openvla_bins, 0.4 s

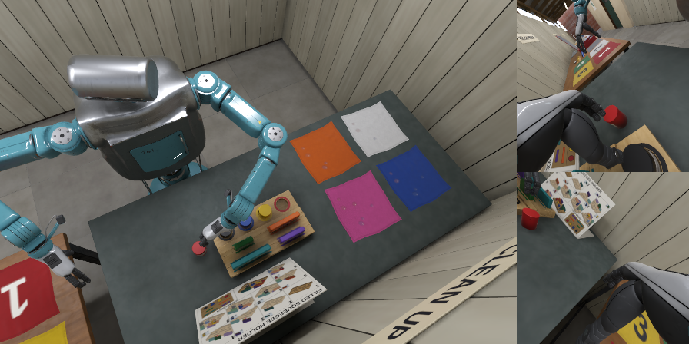R -609 321 963, -5 42 91, 62 73 -30, 96, tips 15 -12 123, 21 106 124, 4 106 125. L -166 238 1082, -7 42 91, 83 -48 28, 68, tips 15 -6 124, 21 -88 125, 4 -88 125. Base. Camera 2016, 6 -42 -91

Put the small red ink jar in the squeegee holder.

128 128 128 128 128 128 255 128 128 128 128 128 128 128 128 128 104 140 120 125 150 173 185 128 129 128 128 127 128 128 127 128 128 128 128
